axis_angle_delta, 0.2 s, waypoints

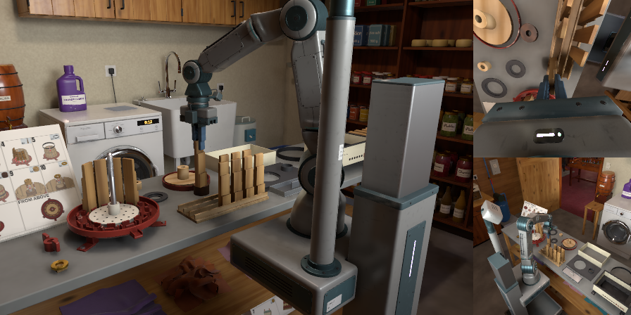R 424 140 966, 0 0 -100, -96 -29 0, 9. Base. Camera -539 772 1265, 74 -61 -28, -63 -78 1

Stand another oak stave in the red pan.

position: 0.6 4.8 0.2; rotation: 0.00 0.00 1.00 19.0; gripper: 0.0
base: 0.0 0.0 0.0
